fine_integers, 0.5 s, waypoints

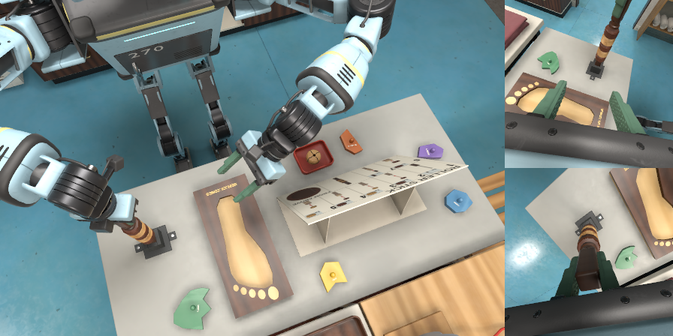R 541 -207 294, -1 0 -100, 36 93 0, 25. L 545 44 303, 13 -75 -65, -99 -17 -1, 66. Base. Camera 804 3 1052, -35 12 -93, 34 94 0
54076,-20671,29402,-5799,-30823,45,2517,54546,4450,30306,18696,-15783,8733,6608,0,0,0

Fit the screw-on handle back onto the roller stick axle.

54152,-20735,29392,-20599,-23756,83,1517,54570,4438,30281,18701,-15791,8735,6608,9,-2,0
